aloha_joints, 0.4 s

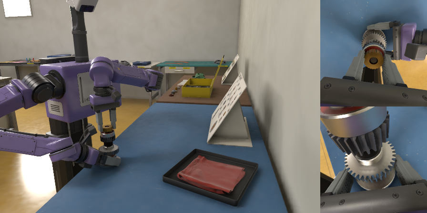R joints 153 102 1 128 -42 -52 116, 364 -174 21, 11 86 -50, 99 -13 0, 83. L joints 87 -14 105 79 -46 -134 -65, 364 -173 150, 0 1 -100, -44 -90 -1, 39. Torso joints 707. Base. Camera 1025 -782 466, -55 79 -27, 83 56 -2
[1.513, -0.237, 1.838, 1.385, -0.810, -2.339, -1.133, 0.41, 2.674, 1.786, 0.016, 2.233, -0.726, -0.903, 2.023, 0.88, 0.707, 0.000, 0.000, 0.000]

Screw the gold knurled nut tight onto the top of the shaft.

[1.484, -0.243, 1.864, 1.389, -0.826, -2.374, -2.100, 0.00, 2.681, 1.787, 0.010, 2.229, -0.719, -0.915, 2.018, 0.78, 0.707, 0.000, 0.000, 0.000]
